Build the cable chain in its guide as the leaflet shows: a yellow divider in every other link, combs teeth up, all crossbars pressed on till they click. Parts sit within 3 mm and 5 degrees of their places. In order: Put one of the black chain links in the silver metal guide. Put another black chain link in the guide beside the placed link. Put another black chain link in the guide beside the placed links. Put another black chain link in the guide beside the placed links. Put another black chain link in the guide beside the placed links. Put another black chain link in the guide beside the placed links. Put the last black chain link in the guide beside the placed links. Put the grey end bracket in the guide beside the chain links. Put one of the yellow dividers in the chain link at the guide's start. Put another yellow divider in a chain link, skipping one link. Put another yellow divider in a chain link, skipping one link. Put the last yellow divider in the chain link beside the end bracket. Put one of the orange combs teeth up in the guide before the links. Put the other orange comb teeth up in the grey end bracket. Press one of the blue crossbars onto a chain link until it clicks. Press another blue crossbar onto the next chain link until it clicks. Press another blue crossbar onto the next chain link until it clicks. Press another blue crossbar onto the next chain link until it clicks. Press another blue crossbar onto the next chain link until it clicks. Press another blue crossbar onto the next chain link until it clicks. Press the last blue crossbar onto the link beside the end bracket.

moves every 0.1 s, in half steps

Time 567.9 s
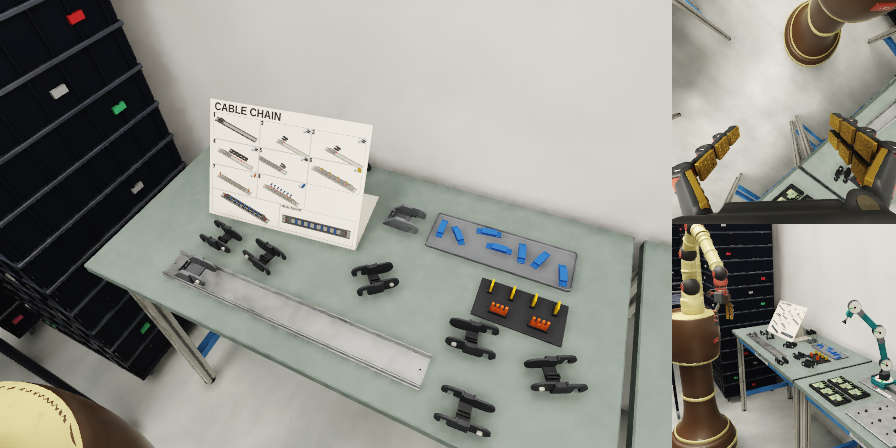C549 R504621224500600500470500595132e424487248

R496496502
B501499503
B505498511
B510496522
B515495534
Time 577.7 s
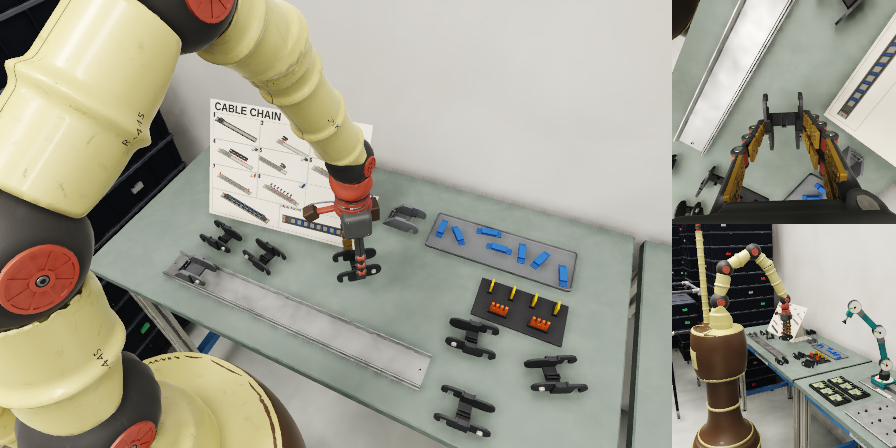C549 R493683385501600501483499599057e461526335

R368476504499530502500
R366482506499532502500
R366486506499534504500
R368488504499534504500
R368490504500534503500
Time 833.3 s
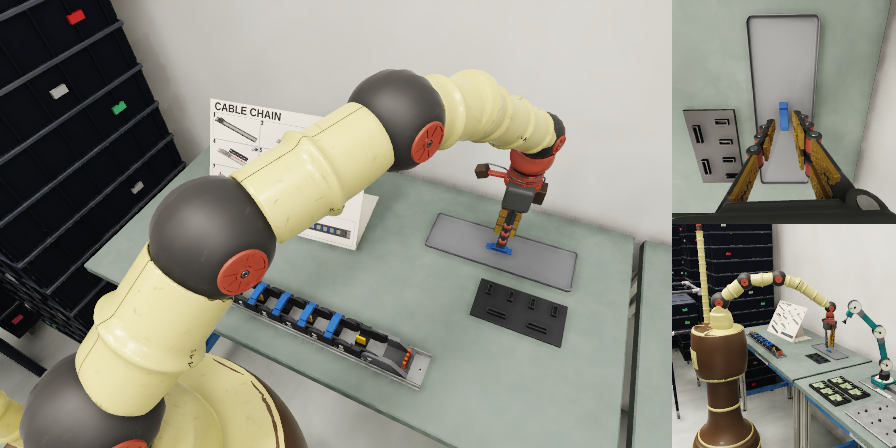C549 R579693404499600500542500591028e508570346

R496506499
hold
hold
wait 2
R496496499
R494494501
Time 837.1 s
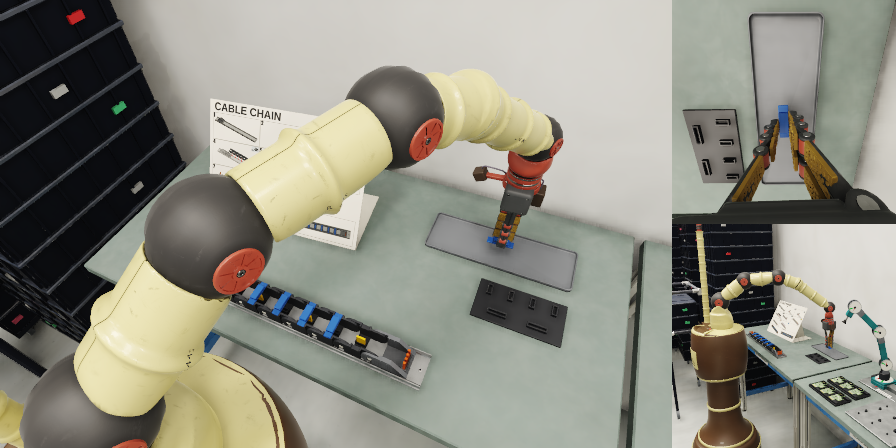C549 R577691402500600500541499591015e506566344

R414446444499472502500
R399462435499456502500
R392478430499444502500
R391482429498438503500
R391486429498434503500
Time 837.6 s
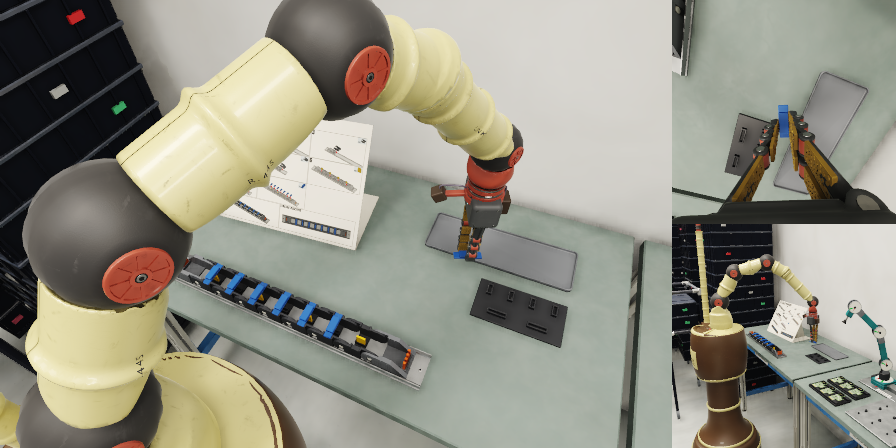C549 R553682385501600501502499600015e491542334

R391488429498434503500
R391490429499434502500
R390490431499434502500
R390492431499432502500
R390492431497432500500
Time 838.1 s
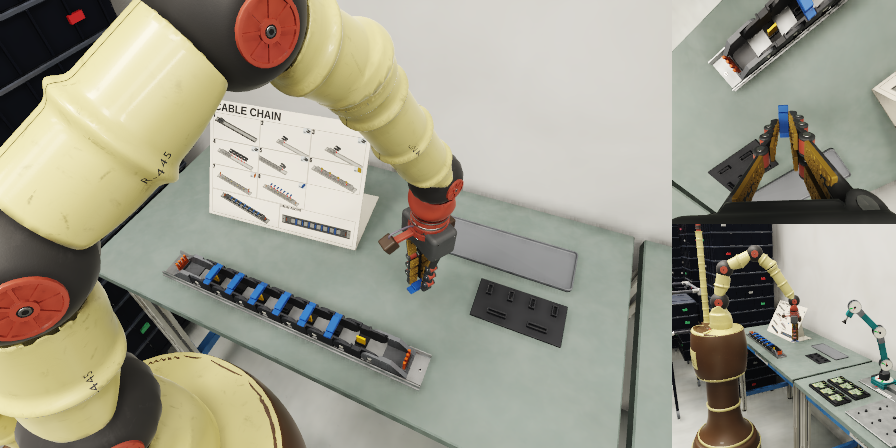C549 R525680367501600502445499584015e475528323

R391496429499434502500
R392500430499438502500
R403510436499452502500
R418516447499468502500
R445528464498482503500
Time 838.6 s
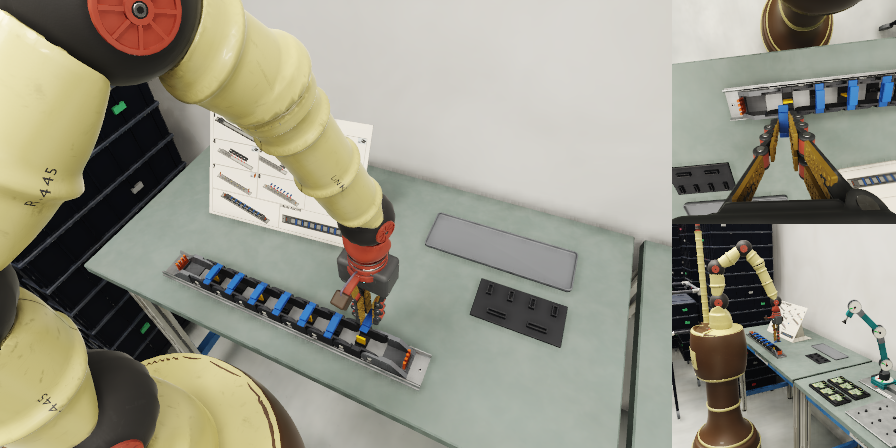C549 R499682350500600501413500549015e462521314

R470534480499490502500
R487530490
R496518495
hold
hold
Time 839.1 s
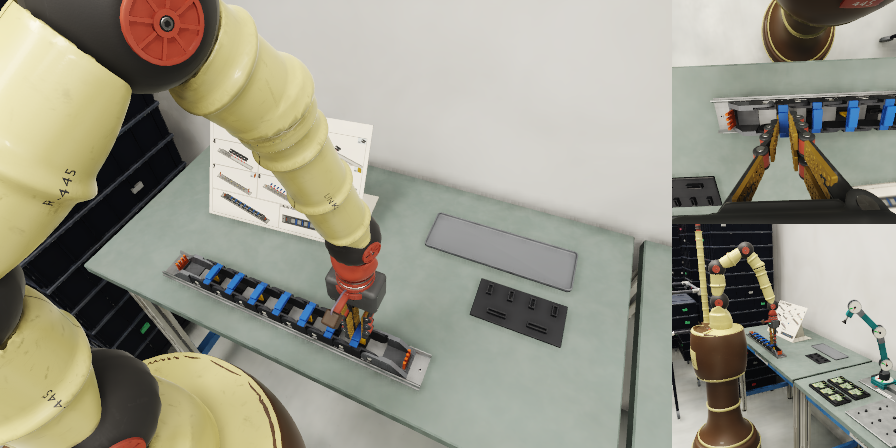C549 R496688347500600501411499545015e464524316

hold
hold
R500498500
R503498500
hold
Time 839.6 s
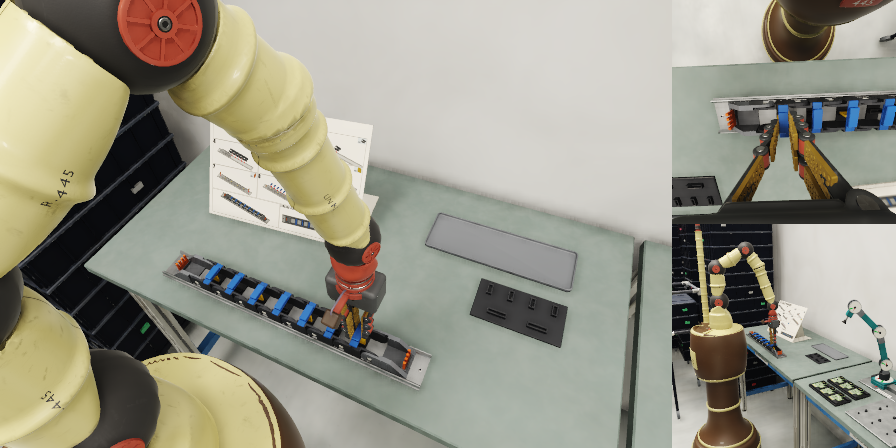C549 R496688347500600501411499545015e464524316

R501498498
hold
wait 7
R500500497
R502504497
R502506497
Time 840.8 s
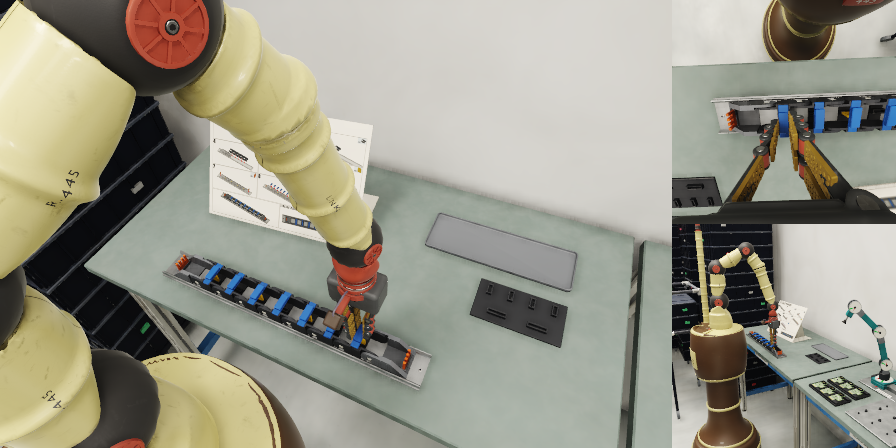C549 R496689347500600501411499545015e465524317

R500504497
R498506499
R498508499
R498510499
R498508499
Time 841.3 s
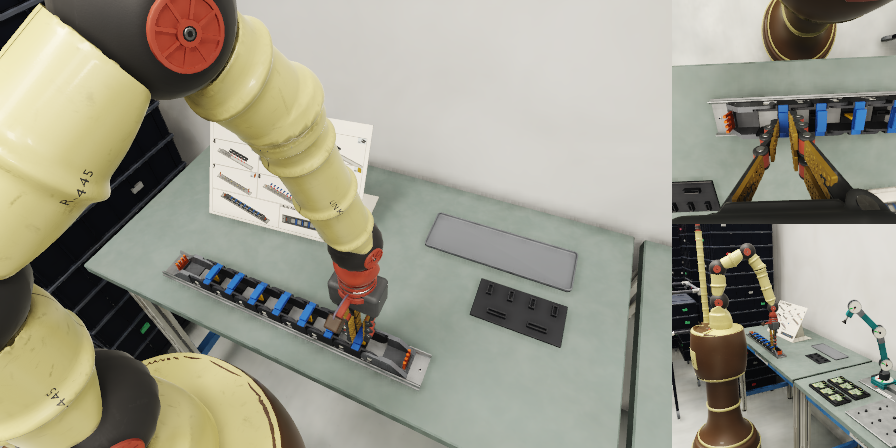C549 R496692347500600501411499545015e467526318

R500508497
R500514497
R500498500
hold
hold
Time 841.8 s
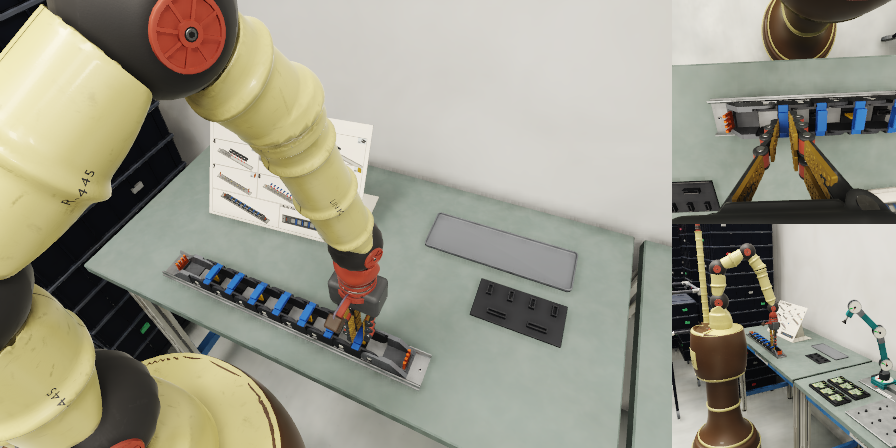C549 R496692347500600500411499545015e467526318

R500496497
hold
hold
R500496497500500500510
R500496497500500500509
hold
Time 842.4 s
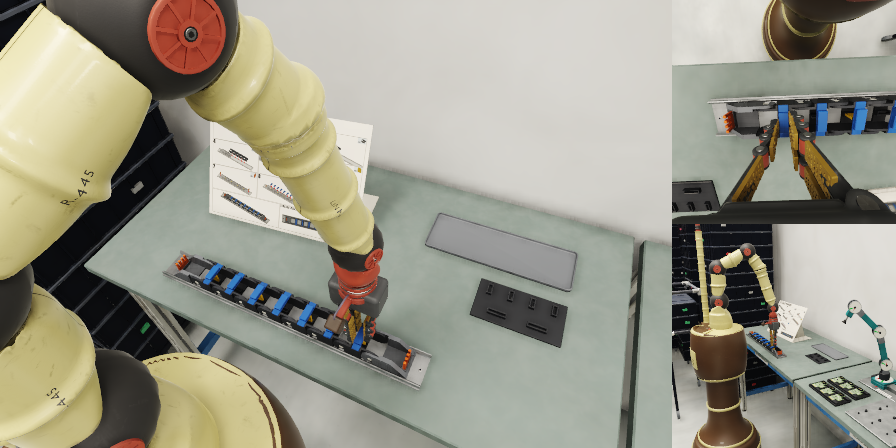C549 R496692347500600501411499545018e467526318

hold
R498498499
hold
hold
hold
R498480499
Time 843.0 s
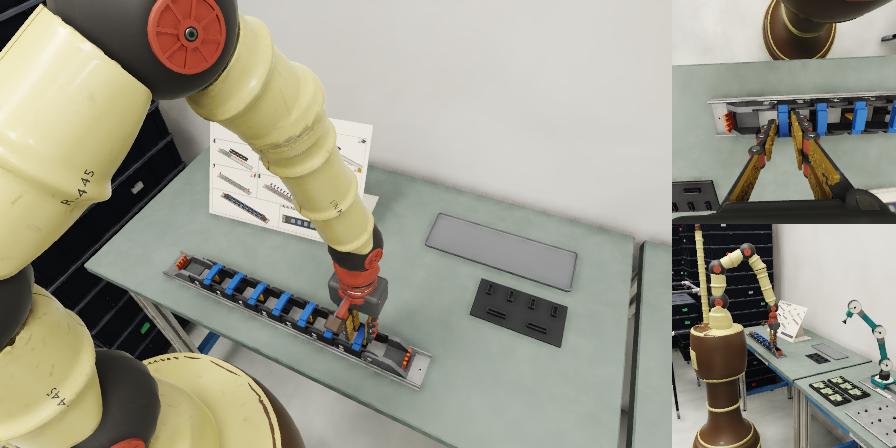C549 R496692347500600501411499545024e467526318

R498460499
R498440499
R491430498500500500540
R474420511500500500540
R456418522500500500540
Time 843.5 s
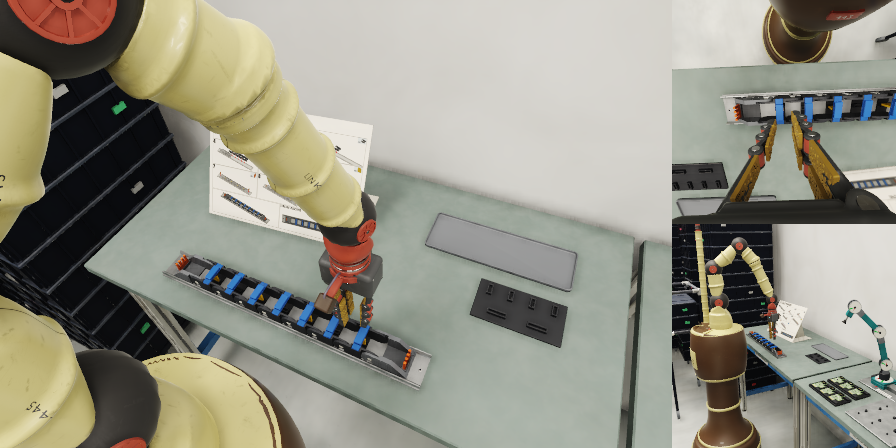C549 R493675348500600501411500545027e457517310

R450422528500500500540
R452432524499500502540
R465446517500500503540
R480460510500500503534
R490474503
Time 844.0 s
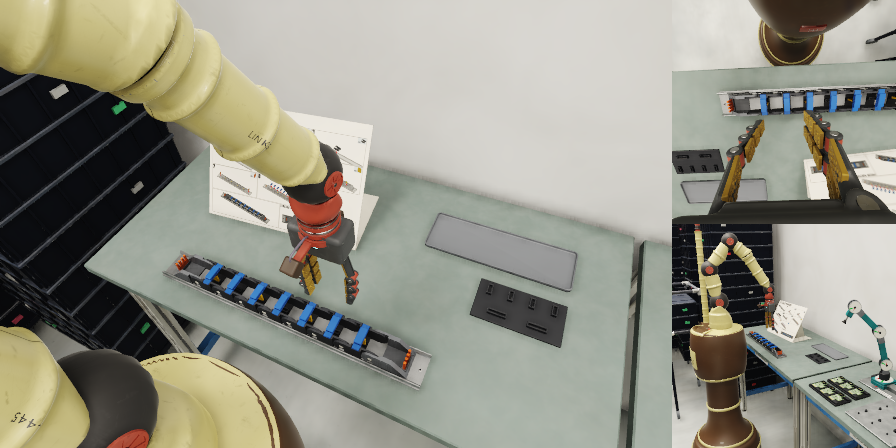C549 R484660353500600501411500545069e444509302

R497484500
R498492499
hold
R500496497
hold
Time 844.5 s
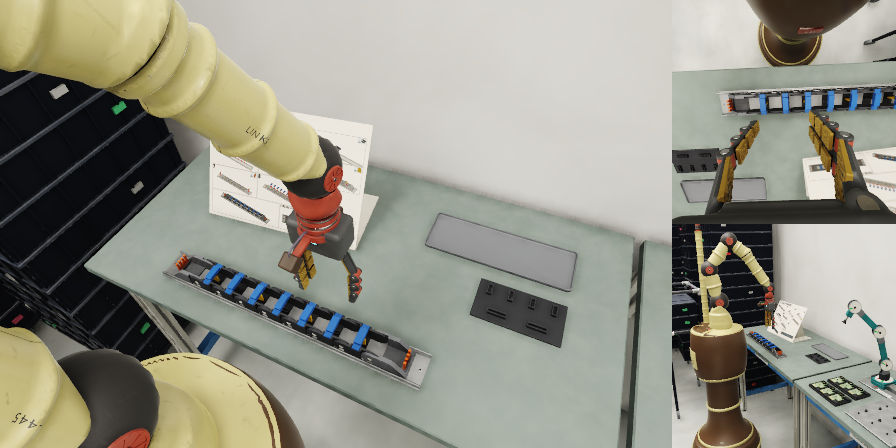C549 R484659354500600501411499545080e443509301

hold
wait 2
R501498496
hold
R500498497
hold
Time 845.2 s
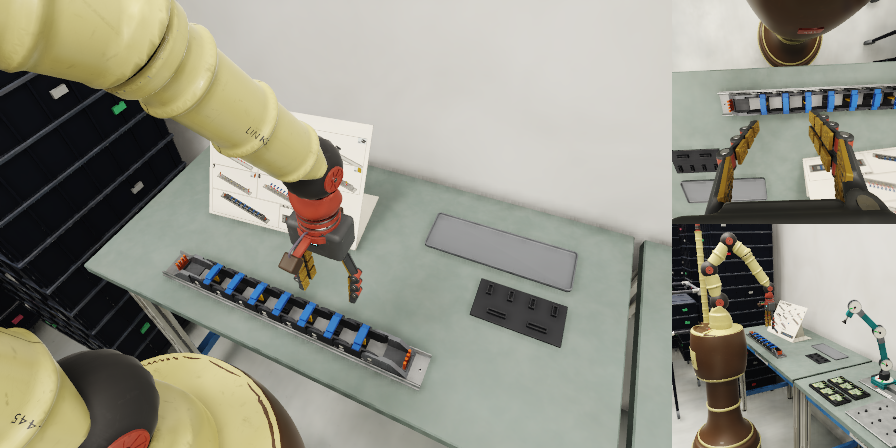C549 R484659353500600501411499545080e443509301

hold
hold
hold
hold
hold
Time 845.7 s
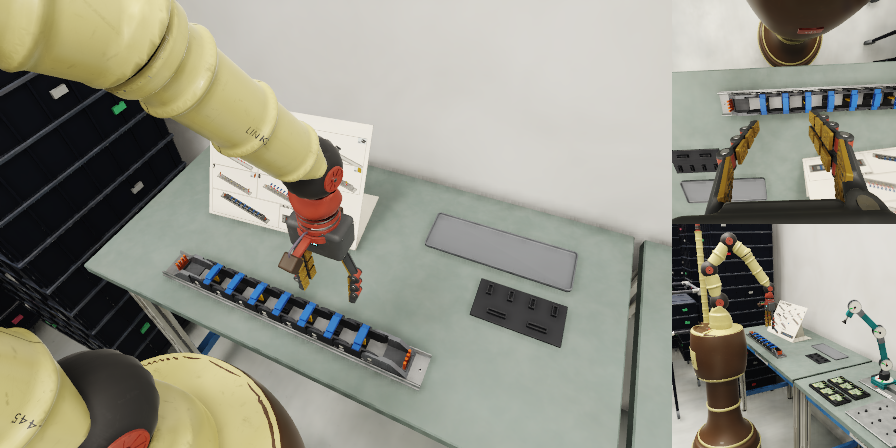C549 R484659353500600501411499545080e443509301

done
